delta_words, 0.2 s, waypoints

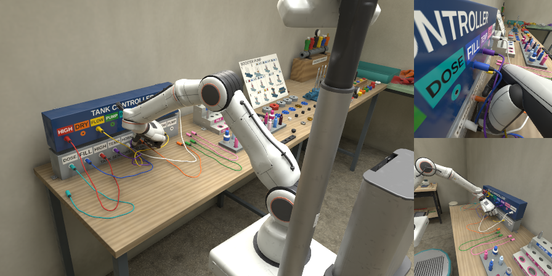R -252 702 1259, -37 86 35, 69 1 72, 5, tips 25 48 154, 25 87 157, 9 62 104, -14 57 94, -30 56 84. Base. Camera 746, 3 46 89, 100 -6 0

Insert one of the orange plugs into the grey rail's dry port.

R right 7 up 11 near 7 tipaway 0 open 3t500498501i500500500m500500501r500500500l500500499 B500500500
